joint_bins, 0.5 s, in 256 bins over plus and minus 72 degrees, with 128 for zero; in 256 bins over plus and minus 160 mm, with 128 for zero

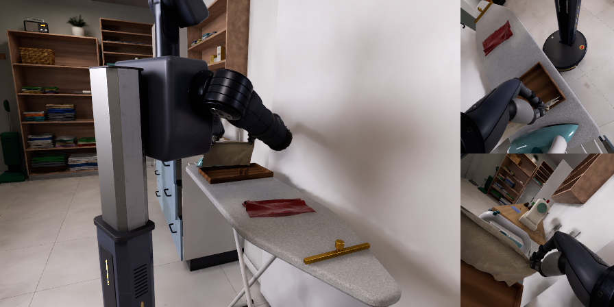R joints 62 -2 -52 50 81 -42 -42, 675 162 1035, 19 41 -89, 36 81 45, 0, tips 16 39 125, 23 49 125, 8 49 126, -10 43 56, -22 42 51. L joints 83 55 -84 107 95 -86 -62, 466 255 1036, 19 41 -89, 36 81 45, 0, tips 17 -37 125, 22 -51 126, 8 -48 126, -10 -43 56, -22 -42 51. Torso joints 779. Base. Camera -437 -691 1289, 73 65 -23, 67 -74 3

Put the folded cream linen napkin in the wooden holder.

117 143 124 146 124 126 133 0 128 128 128 128 128 128 128 128 128 128 128 128 128 128 128 117 120 125 133 121 140 139 0 128 128 128 128 128 128 128 128 128 128 128 128 128 128 128 129 128 128 128
